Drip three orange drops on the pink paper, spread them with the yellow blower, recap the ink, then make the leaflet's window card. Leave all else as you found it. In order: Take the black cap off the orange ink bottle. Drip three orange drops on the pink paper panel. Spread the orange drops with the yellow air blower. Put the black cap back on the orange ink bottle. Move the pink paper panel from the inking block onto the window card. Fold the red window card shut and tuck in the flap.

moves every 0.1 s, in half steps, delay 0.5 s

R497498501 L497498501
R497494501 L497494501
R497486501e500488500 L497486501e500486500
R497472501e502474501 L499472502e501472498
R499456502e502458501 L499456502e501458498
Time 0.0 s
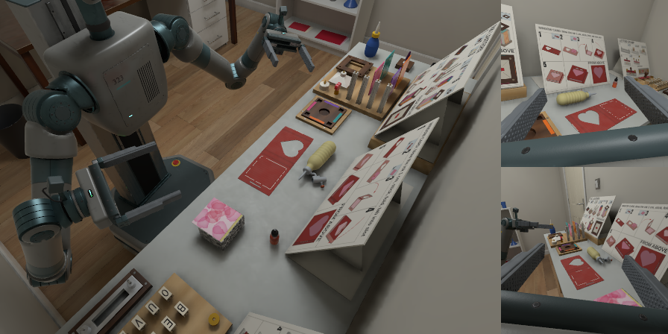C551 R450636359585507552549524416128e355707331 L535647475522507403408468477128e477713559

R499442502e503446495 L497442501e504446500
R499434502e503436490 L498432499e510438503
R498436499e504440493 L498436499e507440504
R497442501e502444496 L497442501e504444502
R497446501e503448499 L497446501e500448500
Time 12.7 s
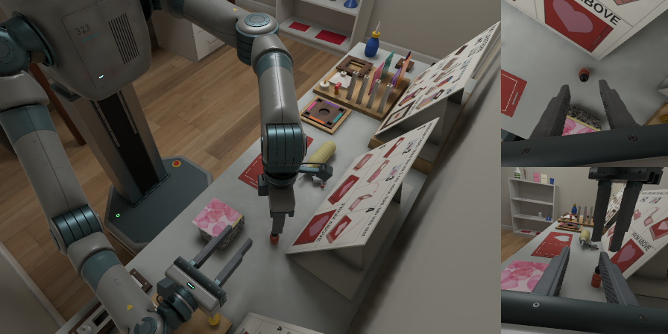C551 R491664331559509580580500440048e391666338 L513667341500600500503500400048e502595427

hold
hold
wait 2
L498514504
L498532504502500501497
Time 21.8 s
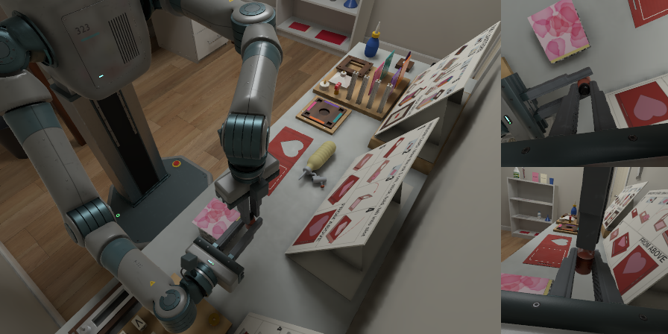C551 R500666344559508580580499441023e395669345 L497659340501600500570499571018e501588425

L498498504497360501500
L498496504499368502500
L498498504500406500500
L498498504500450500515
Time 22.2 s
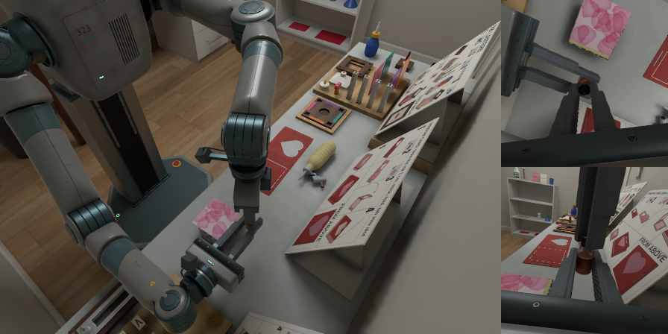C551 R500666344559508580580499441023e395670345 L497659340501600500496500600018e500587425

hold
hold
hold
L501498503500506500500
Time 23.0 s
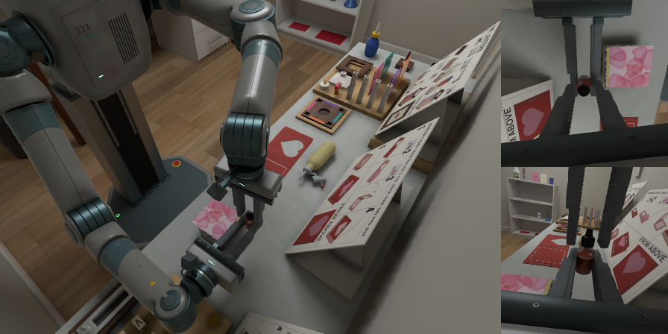C551 R500666344559509580580500440023e395669345 L497658340500600500412500548033e501587425

L500498504500626500500e497510496
L500498504500626500500
L499498502500626500500
L499498502500626500500e494506495
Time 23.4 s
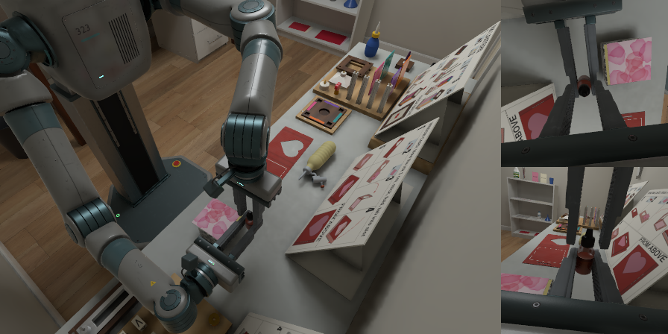C551 R500666344559509580580499440023e395670345 L497659340500600500423500564033e500586425

L499498502500626500500
L498498504500628500500
L500498504500628500500e496504496
L500498504500626500500
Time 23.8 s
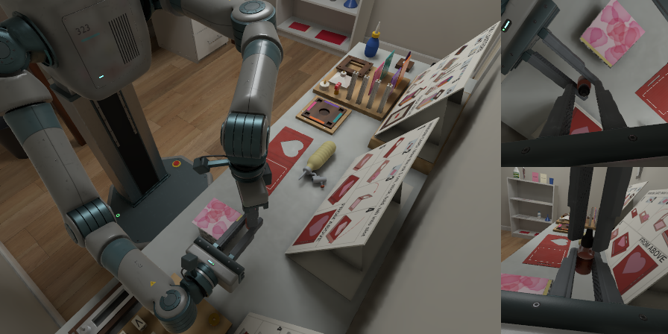C551 R500665344559509580580499440023e395669345 L497658340500600500484500599033e501587425

L500498504500626500500
L498498504500626500500
L498498504500626500500e494502495
L499498502500626500500
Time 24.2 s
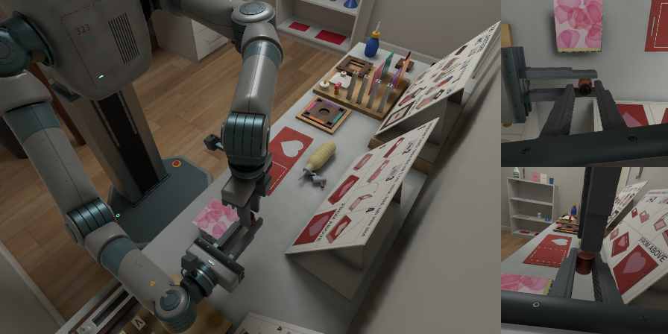C551 R500666344559509580580500440023e395669345 L497658340500600500555500584033e501588425

L499496502498626499500
L498496504498628499500
L500498504500628500500e496506496
Re505492498 L500498504501620498500
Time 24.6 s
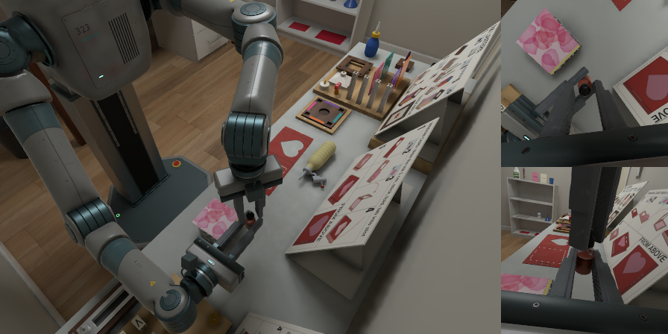C551 R500666344559509580580499440023e395669345 L497658340500600500597500525033e501589425

L501498503501586498500
L498500504
hold
hold
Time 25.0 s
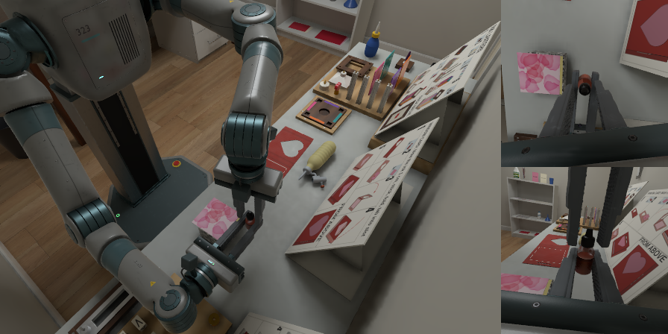C551 R500666344559509580580499440023e395670345 L497658340500600500588500453033e501589425

hold
hold
L499498502500500500495
hold
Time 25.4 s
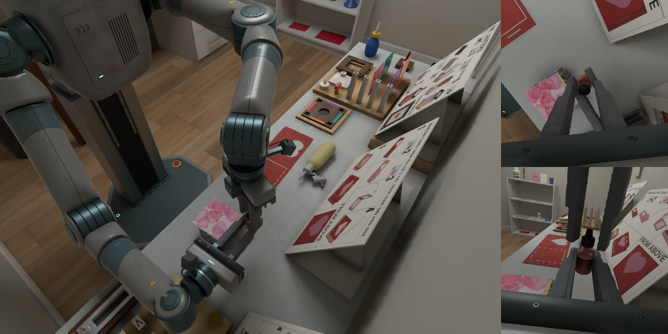C551 R500666344559509580580500440023e395669345 L497658340500600500551500414033e501589425

L498498504500500500495
hold
L500496504499500502495
hold
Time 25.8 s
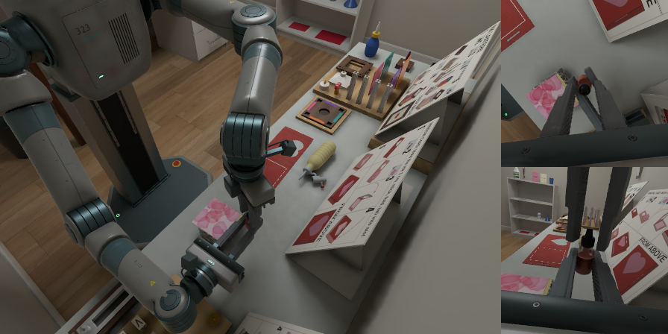C551 R500666344559509580580499440023e395669345 L497658340501600500550500413032e501589425

L500498504500500500495
hold
L500498504498478499495
L498496504498438499504e497496496
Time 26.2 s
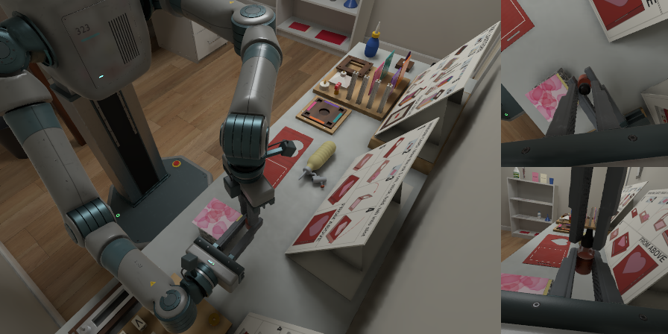C551 R500666344559509580580499441023e395669345 L497658340500600500550500413019e500589425

L500496504500402500500
L500496504500382500500
L498498504500376500500e494502495
L498498504500374500500
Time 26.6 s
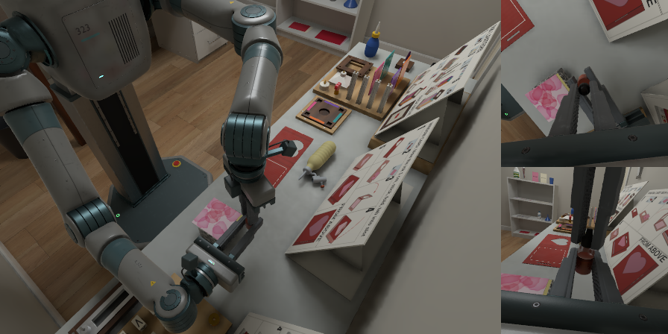C551 R500666344559509580580499441023e395669345 L497658340500600500550500413018e501590425

L498496504500374500500e492494494
L498496504500374500500
L498496504500374500500
L498496504499374502500
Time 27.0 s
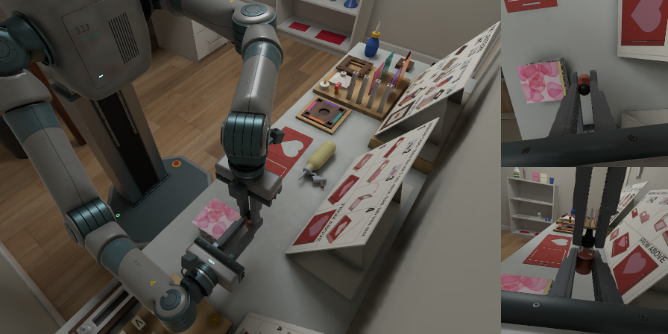C551 R500666344559509580580499441023e395669345 L497658340500600500588500452018e501589425

L498496504499374502500e496496496
L497496505499374502500
L497496505500374500500
L497498505500374500500
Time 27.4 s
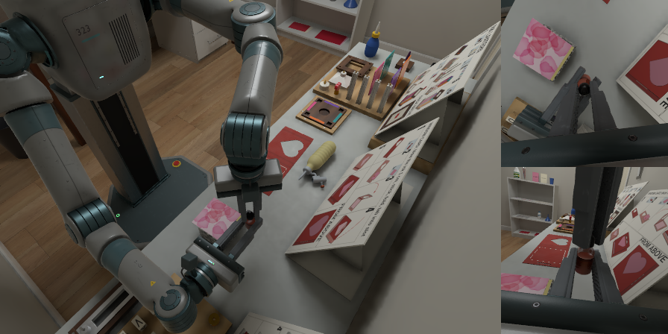C551 R500666344559508580580499441023e395670345 L497658340501600500597500523018e501588425

L496498503500374500500
L496498503499374502500e493498492
L496496503499372502500
L496496503499372502500
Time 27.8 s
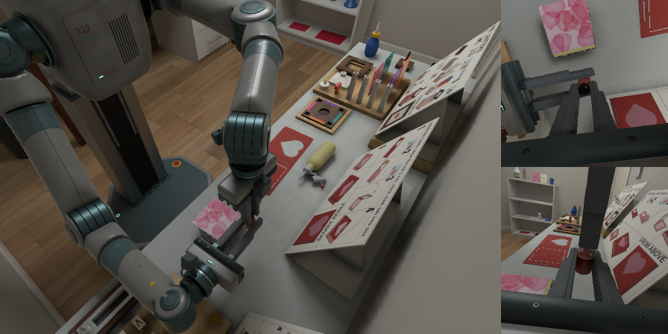C551 R500665344559508580580499441023e395670345 L497658340500600500557500582018e501587425

L496496503500374500500
L498496504500374500500
L498494504500396500500e495496497
L498488504499434502500
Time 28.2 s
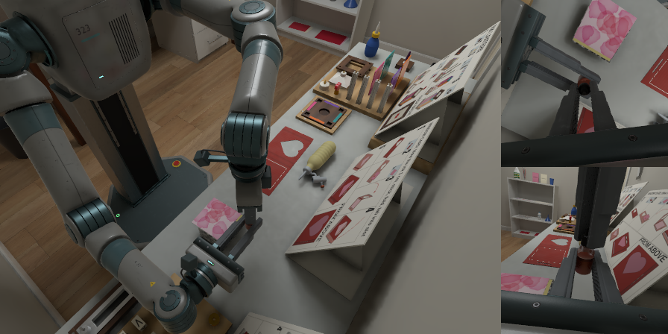C551 R500666344559508580580499441023e395670345 L497658340501600500487500599018e501587425

L498478504
L498468504
L498462504
L501466503
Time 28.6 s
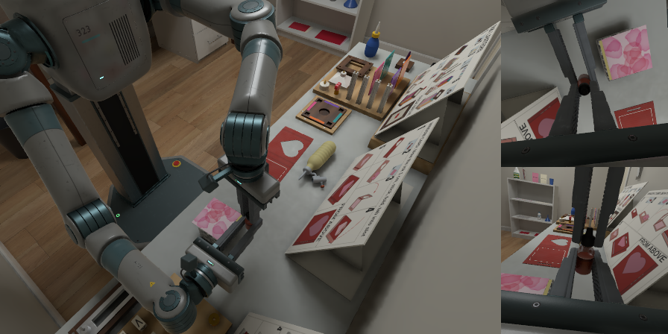C551 R500665344559508580580499440023e395670345 L497658340501600500424500565018e500586425

L501476503
hold
L498494504
hold
